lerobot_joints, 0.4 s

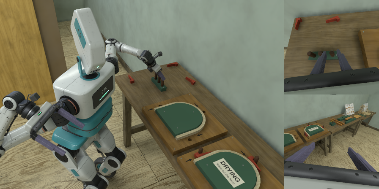R joints 113 125 -36 135 -54 89 22, 242 -387 403, 86 11 -50, 8 -99 -8, 128. L joints 97 123 -94 138 -123 84 72, 273 571 116, 31 46 -83, 83 -56 0, 40. Torso joints 303. Base. Camera 744 -891 1157, -31 72 -62, 91 41 3
{"right_j1.pos": 113.3, "right_j2.pos": 125.1, "right_j3.pos": -35.7, "right_j4.pos": 135.2, "right_j5.pos": -54.2, "right_j6.pos": 88.7, "right_j7.pos": 21.7, "right_grip.pos": 100, "left_j1.pos": 97.4, "left_j2.pos": 123.2, "left_j3.pos": -93.5, "left_j4.pos": 138.3, "left_j5.pos": -122.6, "left_j6.pos": 83.7, "left_j7.pos": 71.6, "left_grip.pos": 31, "t1.pos": 302.9, "forward.pos": 0.0, "left.pos": 0.0, "turn_left.pos": 0.0}

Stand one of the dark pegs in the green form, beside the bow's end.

{"right_j1.pos": 113.3, "right_j2.pos": 125.1, "right_j3.pos": -35.7, "right_j4.pos": 135.2, "right_j5.pos": -54.2, "right_j6.pos": 88.7, "right_j7.pos": 21.7, "right_grip.pos": 100, "left_j1.pos": 95.4, "left_j2.pos": 122.2, "left_j3.pos": -99.2, "left_j4.pos": 135.9, "left_j5.pos": -127.6, "left_j6.pos": 77.9, "left_j7.pos": 73.7, "left_grip.pos": 31, "t1.pos": 302.9, "forward.pos": -0.1, "left.pos": 0.1, "turn_left.pos": 0.0}
